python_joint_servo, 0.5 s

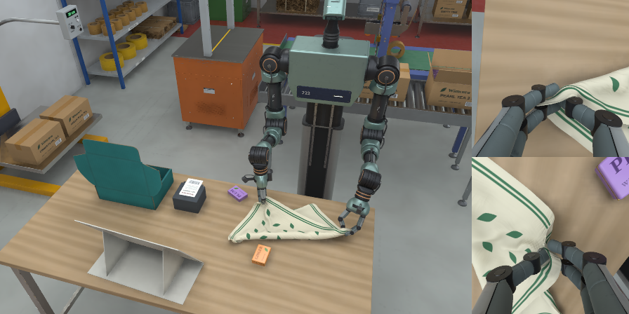R joints 0 -6 106 -1 -100 160, 439 -189 68, 10 9 -99, -94 -33 -13, 0, tips 0 -9 145, 12 5 147, -12 4 147. L joints -4 -1 101 12 -65 81, 518 186 52, 53 -20 -83, -15 -98 15, 0, tips 0 15 144, 12 3 146, -12 7 144. Torso joints 811. Base. Camera 1653 99 1297, -74 -25 -62, -29 96 -4
right.servo_j([0.008, -0.103, 1.845, -0.011, -1.749, 2.792])
right.gripper.move(0.000)
right.move_thumb(0.000, -0.009, 0.145)
right.move_index(0.012, 0.005, 0.147)
right.move_middle(-0.012, 0.004, 0.147)
left.servo_j([-0.074, -0.014, 1.761, 0.216, -1.130, 1.421])
left.gripper.move(0.000)
left.move_thumb(0.000, 0.015, 0.144)
left.move_index(0.012, 0.003, 0.146)
left.move_middle(-0.012, 0.007, 0.144)
torso.move(0.811)
base.move(0.000, 0.000, 0.000)

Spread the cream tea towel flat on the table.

right.servo_j([0.011, -0.103, 1.888, -0.006, -1.747, 2.692])
right.move_thumb(0.000, 0.001, 0.140)
right.move_index(0.012, -0.005, 0.142)
right.move_middle(-0.012, -0.005, 0.142)
left.servo_j([-0.056, -0.008, 1.803, 0.225, -1.193, 1.418])
left.move_thumb(0.000, 0.009, 0.142)
left.move_index(0.012, 0.008, 0.142)
left.move_middle(-0.012, 0.009, 0.142)
